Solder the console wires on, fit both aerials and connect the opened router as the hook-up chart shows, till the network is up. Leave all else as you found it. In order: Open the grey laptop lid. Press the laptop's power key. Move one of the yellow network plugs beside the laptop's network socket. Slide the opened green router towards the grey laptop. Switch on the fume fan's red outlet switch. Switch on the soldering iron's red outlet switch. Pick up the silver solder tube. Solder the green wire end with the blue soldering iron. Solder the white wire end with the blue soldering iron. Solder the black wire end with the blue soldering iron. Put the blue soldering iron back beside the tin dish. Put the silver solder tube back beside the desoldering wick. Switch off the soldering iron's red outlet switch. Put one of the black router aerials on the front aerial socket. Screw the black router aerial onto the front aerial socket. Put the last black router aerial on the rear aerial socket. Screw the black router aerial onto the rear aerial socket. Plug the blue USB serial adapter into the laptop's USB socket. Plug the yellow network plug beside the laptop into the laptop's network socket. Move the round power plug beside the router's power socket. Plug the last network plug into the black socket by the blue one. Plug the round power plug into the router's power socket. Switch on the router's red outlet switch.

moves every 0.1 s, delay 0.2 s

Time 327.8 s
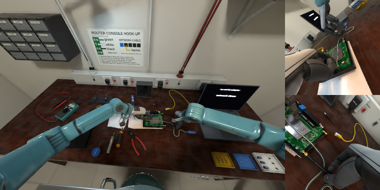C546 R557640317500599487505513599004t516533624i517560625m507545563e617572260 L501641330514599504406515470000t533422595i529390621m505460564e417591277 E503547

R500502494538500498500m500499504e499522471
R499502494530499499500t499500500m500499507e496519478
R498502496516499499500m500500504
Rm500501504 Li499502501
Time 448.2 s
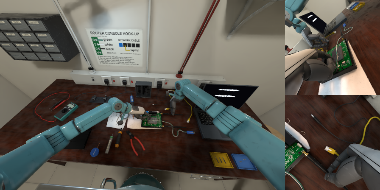C546 R555640340495572431505569572000t515538624i517554625m507545563e575570290 L499641331514599504405515474000t533422595i529390621m505460564e416590277 E503547

R500500499
hold
Li499501500
hold
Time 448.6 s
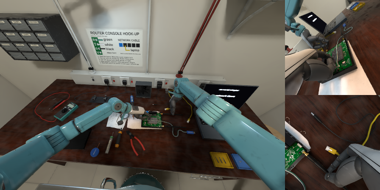C547 R555640340495565425504576565000t515539624i517554625m507545563e565566293 L499641331515599504405515474000t533422595i529390622m505460564e416590277 E503547

hold
R500500500t502515495i503485494
R500499500t501504499i501495499
R500499501504500500500t500499500i499500500
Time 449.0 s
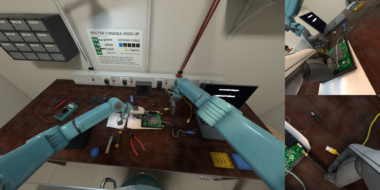C546 R555640340495566425504575565000t515539624i517554625m507545563e566566293 L499641331514599504405515474000t533422595i529390621m505460564e416590277 E503547

R499499499509500499500t499498500i498501500
R500499497512500499500i499501499
R500499497512500500500t500498499i500502499
R500499498511500500500t500497499i500502499 Li500501501
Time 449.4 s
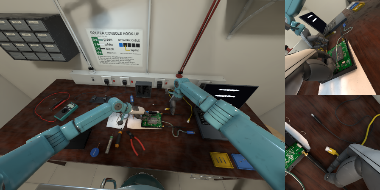C547 R555640340496572431505570572000t515536624i517557626m507545562e579572288 L499641331514599504405515474000t533422595i528390621m505460564e416590277 E503547

R500499498511500500500i500502500
R500500498511500500500t500499500e522505488
R500500498513500499500m500500502
R500500497522500498500t500499501i499501500m500499505
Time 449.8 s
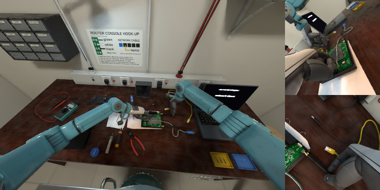C546 R554640340496583444506556583003t515534623i517559625m507545562e590576282 L499641331514599504405515474000t533422595i529390622m505460564e416590277 E503547

R500499495531500498500t500499501i499502500m500500504
R500499492537500498500m500501503 Li500501500
R500499492540500498500m500500502
R499500493541500498500m500501503
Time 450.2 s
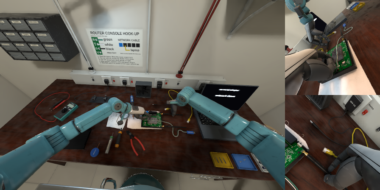C547 R555640339499597477507523597004t515533624i516560625m507545567e603580269 L499641331515599504405515474000t533422595i529390622m505460564e416590277 E503547

R499501494539500497500m500498505
R499502494536500497500
R499502496524499498500m500499504e498515476
R499502498510499499500
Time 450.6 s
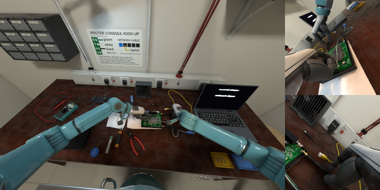C546 R554639338503594533507467594005t515533624i516561625m507544571e607590251 L499641331514599504405515474000t533422595i529390621m505460564e416590277 E503547

Rt500499500
Rm499500501
hold
hold
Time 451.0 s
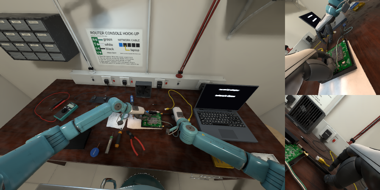C546 R554639338503588547506453588004t515533624i516561625m507544573e607591249 L499641331514599504405515474000t533422595i529390621m505460564e416590277 E503547

Li501500501
Rt500498501
hold
Li500501500
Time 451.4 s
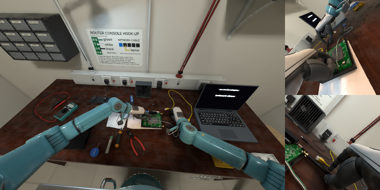C546 R554639338503589546506453588004t515534624i516561625m506544574e607591249 L499641331514599504405515474000t533422595i529390621m505460564e416590277 E503547

Rt500503500i500496500 Li500502500
Rt500504500
R500501500t500505500i500496500 Li499500500
Rt500504500i501496500
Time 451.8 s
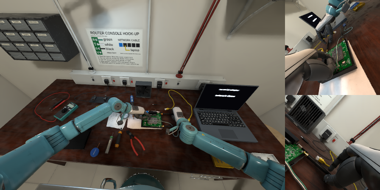C546 R554639338503589546506454588002t515535624i516560625m506544574e607591249 L499641331515599504405515473000t533422595i529390622m505460564e416590277 E503547

Rt500499500i501496500
Rt500504499i500496499 Li500501500
R500500502494500501500t501513495i502488495m501500498
R501500505480500502500t502522491i503481491m501500497
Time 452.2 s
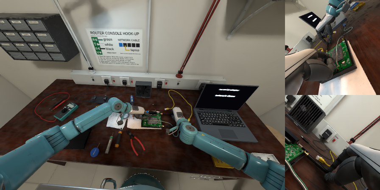C546 R554639338503589546506453588000t515536625i516556626m506544574e607591249 L499641331514599504405515474000t533422595i528390621m505460564e416590277 E503547

R502499507469501502500t503523490i504479490
R501499508462500502500m500500497e491483538
R501501508457500503500m500500497e480483544
R500501508456500503500m500500497 Li500502501
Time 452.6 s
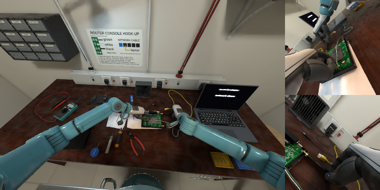C546 R554640339501599517507483598000t516539624i516555625m507544571e606585260 L499641331514599504405515474000t533422595i529389621m505460564e416590277 E503547

R500502508458500503500m500500497
R499502506466500503500
R499501503478500502500m500500497
R500501501486500501500 Li500502501
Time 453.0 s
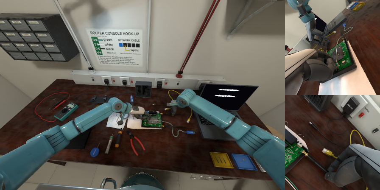C546 R555640340497591458507542590000t516539624i517555625m507544568e592578279 L499641331514599504405515474000t533422595i529389621m505460564e416590277 E503547

R500501501489500501500m500500497 Li500502501
R500502502490500501500 Li500502501
R499502502491500500500
R499502501490500500500m500501498
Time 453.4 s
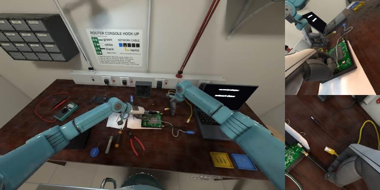C546 R554640340495579439505561579000t516539624i517555625m507544565e584574285 L499641331514599504405515474000t533422595i529390621m505460564e416590277 E503547

R500501503490500501500 Li500502501
R500501503490500501500
R499501501493499500500
R499500499
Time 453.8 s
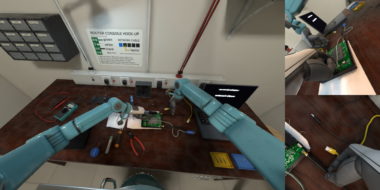C546 R554640340494569428504572569000t516539624i517555625m507545563e570568292 L499641331514599504405515474000t533422595i529390621m505460564e416590277 E503547

hold
R500501500500500500500
Li499501500
R500500501
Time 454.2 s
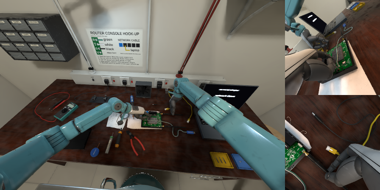C546 R554640340495566425504576565000t516540624i517555625m507545562e566566293 L499641331514599504405515474000t533422595i529391622m505460564e416590277 E503547

hold
hold
hold
R500500500t502514495i502486494
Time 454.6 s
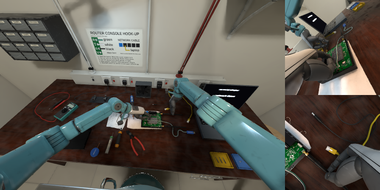C546 R554640340495565425504576565000t516540624i517555625m507545562e565565294 L499641331514599504405515474000t533422595i529391621m505460564e416590277 E503547

Rt500503499i500497499
R500500500504500499500t500499500i500501500
R500499499509500499500t500499500i500501500
R501499497512500499500t500498500i500501500
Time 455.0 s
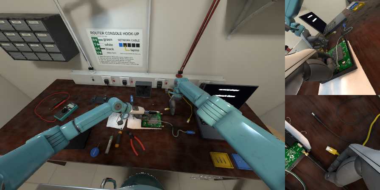C546 R554640340495566425504575566000t515539624i516556625m507545562e569568292 L499641331514599504405515474000t533422595i529391621m505460564e416590277 E503547

R501499497512500500500t500498500i500502500
R500499498511500500500t500498500 Li500501500
R500499498511500500500
R499500498511501500500i500502500e521505488
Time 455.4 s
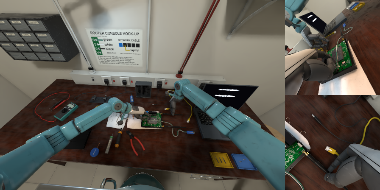C546 R554640340496578437505563578000t515536624i516558625m507545562e584575285 L499641331515599504405515474000t533422595i529390621m505460564e416590277 E503547

R500500498513501499500
R500500497522500498500 Li499502501
R500499495531500498500i500501500
R500499492538500498500
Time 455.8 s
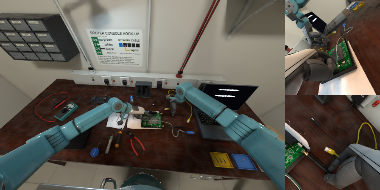C546 R554640340497589454507547588002t515535624i516559625m507545562e595578277 L499641331514599504405515474000t533422595i529390621m505460564e416590277 E503547

R500499492542500498500t500499500m500500502
R499500493541499498500t500498500i499500500m500499505 Li500501501
R498501493539499497500i499501500m500497506
R499502494535500497500t500498500m500500505
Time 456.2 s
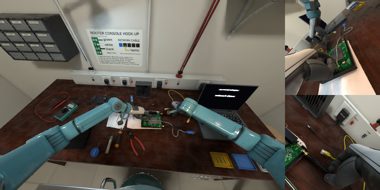C546 R555640339501600507507493599002t515535624i516560625m507545563e607586259 L499641331514599504405515474000t533422595i528391621m505460564e416590277 E503547

R499502496523500499500m500500503 Li500501501
Rm500500502
R500501501m499500502
Rm499500502e501499503
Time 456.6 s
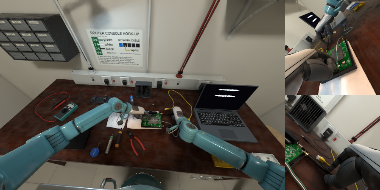C546 R554639338503589546506454589004t515533624i515561625m507544569e606592248 L499641331514599504405515474000t533422595i529390622m505460564e416590277 E503547

Rt500499501m500500502 Li500502500
Rm500500502
Rm500500502 Li500501500
Rm500500502
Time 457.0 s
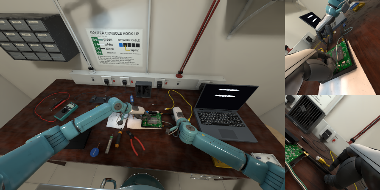C546 R554639338503589546506454588004t515533624i515561625m506543571e607592248 L499641331515599504405515474000t533422595i529390622m505460564e416590277 E503547

Rm500500502
hold
Rt500498500
hold
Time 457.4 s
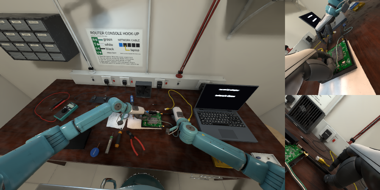C546 R554639338503589546506454588004t515533624i515561625m506543574e607592248 L499641331514599504405515474000t533422595i529390621m505460564e416590277 E503547

Rt499504500i500497500
R500501500501499500500i500496500
Rt500504500
R500500501t500505500i500496500
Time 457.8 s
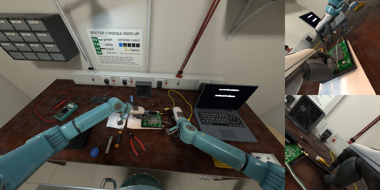C546 R554639338503589546506454588002t515534624i516560625m506543574e607592248 L499641331514599504405515474000t533422595i529390621m505460564e416590277 E503547

Rt500505500i500496500 Li500502500
R500500501t500502499i500498499
R501500502494500500500t501510496i502490496m500500498
R501500505481500501500t502518492i503482492m500500497 Li500502501
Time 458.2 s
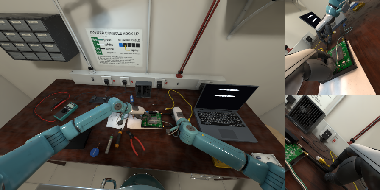C546 R554639338502588547505453588000t515538625i516557626m506543574e607592248 L499641331514599504405515474000t533422595i529390621m505460564e416590277 E503547

R501499507470500501500t503522490i504479490 Li500503501
R501499508462500502500i504480491m500500497e492482539
R501500508457500502500i504479491m500500497e481482545
R501500508457500503500t502521491i504480491m500500497 Li500503502
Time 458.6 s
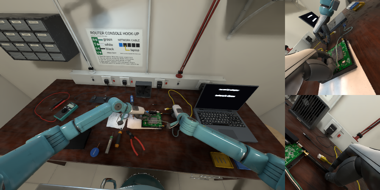C546 R554640339501598519506481598000t515539624i516556625m506543571e606586259 L499641331514599504405515473000t533422595i529390621m505460564e416590277 E503547

R501501508459500503500m500500497 Li499504502
R500502506465499502500 Li499503502
R499501504476499501500m500500497
R500500502487500501500
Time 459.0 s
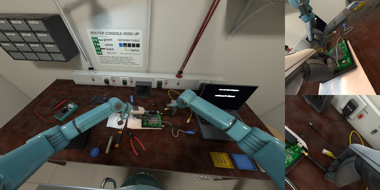C546 R554640340498592460505540591000t515539624i516555625m507544568e593579278 L499641331514599504405515474000t533422595i529390621m505460564e416590277 E503547

R500500501491501501500m500500497
R500501501492500500500
R499501502492500500500 Li500502500
R500501502492500500500m500501498
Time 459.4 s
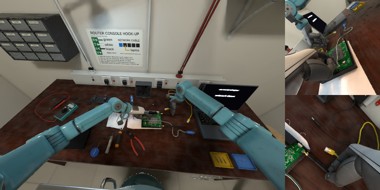C546 R554640340496581441505559581000t515539624i516555625m507544565e585576284 L499641331514599504405515474000t533422595i529390622m505460564e416590277 E503547

R500501502492500500500
R500501502492500500500
R500501503492500501500
R500501503492500501500
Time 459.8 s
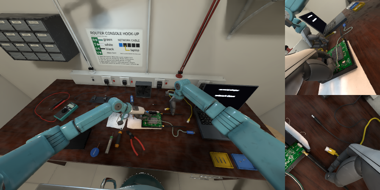C546 R554640341496573432504568573000t515539624i516555625m507545563e576572289 L499641331514599504405515474000t533422595i529390621m505460564e416590277 E503547

R500500500493500500500
hold
R500500499
Li499503502
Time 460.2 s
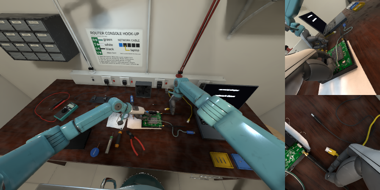C546 R554640340495565424504576565000t515539624i516555625m507545563e561564294 L499641331514599504405515474000t533422595i529390621m505460564e416590277 E503547

hold
hold
Li499502501
Rt503520492 Li499501500
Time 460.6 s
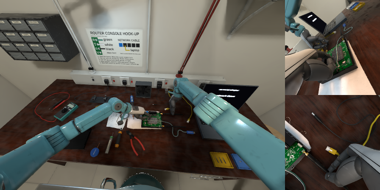C546 R554640340496565424504576565000t515539624i516555625m507545563e561564294 L499641331515599504405515474000t533422595i529390622m505460564e416590277 E503547

Rt501510497i502490497
R500499500t500499500i500501500e506503499
R500499502502500500500e522512494
R500500501506500500500t500498500i500501500e541522487
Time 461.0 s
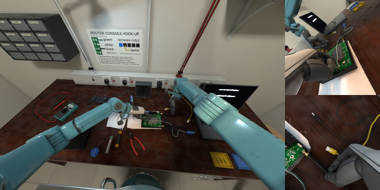C546 R554640340496565425504576565000t515539624i516556625m507545563e562564294 L499641331515599504405515474000t533422595i529390621m505460564e416590277 E503547

R500500498509500500500t500498500i500501500 Li500502501
R500499496510500500500t500498500
R500499497509500500500i499502499 Li500503501
R500499498509500500500
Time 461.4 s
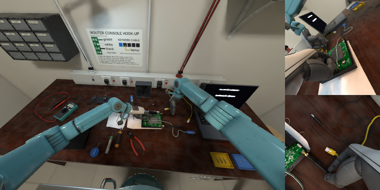C546 R554639340496573431504569572000t515536624i516558625m507545563e579572288 L499640331514599504405515474000t533422595i529390621m505460564e416590277 E503547

R500499499509500500500
R500499499509500499500
R499500498509500499500
R499500498512500500500
